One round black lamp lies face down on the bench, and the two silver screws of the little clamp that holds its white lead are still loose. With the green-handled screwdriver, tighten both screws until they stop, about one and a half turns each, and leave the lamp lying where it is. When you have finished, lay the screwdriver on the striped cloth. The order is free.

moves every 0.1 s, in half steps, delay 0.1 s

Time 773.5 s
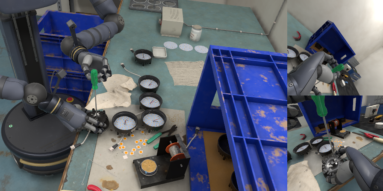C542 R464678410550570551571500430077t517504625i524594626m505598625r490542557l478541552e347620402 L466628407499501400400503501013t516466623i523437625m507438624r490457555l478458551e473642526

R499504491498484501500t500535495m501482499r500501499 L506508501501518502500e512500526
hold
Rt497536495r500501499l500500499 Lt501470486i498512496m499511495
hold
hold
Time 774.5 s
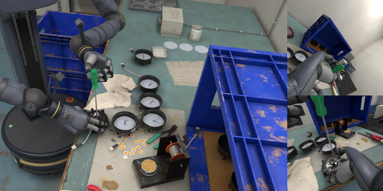C542 R464679409545570555577499437077t519503625i524594626m505597625r490543556l478542551e354608396 L467628408487501401401504513014t516468624i523439624m506439623r490457555l478458551e474643532

R502504499499488503500t495535495 L504512499501520502500e513496523
R497502495499490503500 L503510501503514501500e508496516
Lt501468485i498511496m500510497e506498508
Lt501470486i498515495m499514495
hold
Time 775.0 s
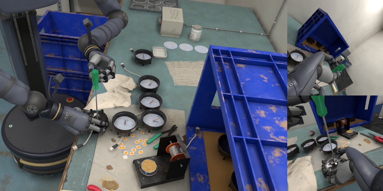C542 R464678408542570557581500441077t517503624i524594626m506597625r490543556l478542551e366593394 L467628408478501402402503522012t516465623i523438625m507438624r490457555l478458551e476642535

L499510498
L502510499501502502500
hold
hold
hold
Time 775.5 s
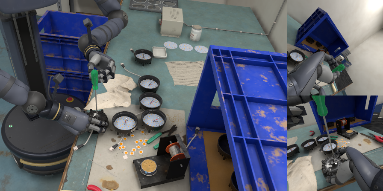C542 R464678408542570557581500441077t517503624i524594626m506597625r490543556l478542551e366592394 L468628408478500403403503522011t515465623i523438625m506439624r490457555l478458551e476642535

hold
Rt495535495i499484500m501483499
L499510498503506501500
L502510496503518501500e508496516
L505510497501524502500e512494521
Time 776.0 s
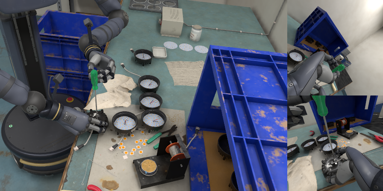C542 R464678408542570557581500441077t517503624i524594625m506597625r490543556l478542551e366592394 L467628408475501403403503525011t515465623i523438625m506439624r490457555l478458551e477642535

L503510501500516500500e508496516
L500510500e503498508
L499510498503502501500e499500503
Le499500503
hold
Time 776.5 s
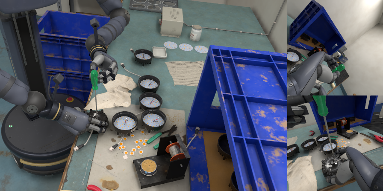C542 R464678409542570557581500441077t517503624i524594625m506597625r490543556l478542551e366592394 L468628408466500406406503534011t515465623i523439625m506439624r490457555l478458551e478641537

R502502499500500500500
hold
Lt503471487m499514494
hold
Rt497525498i499489501m500488500 L497510499
Rt499507500i500497500m500496500 L497510499501496502500
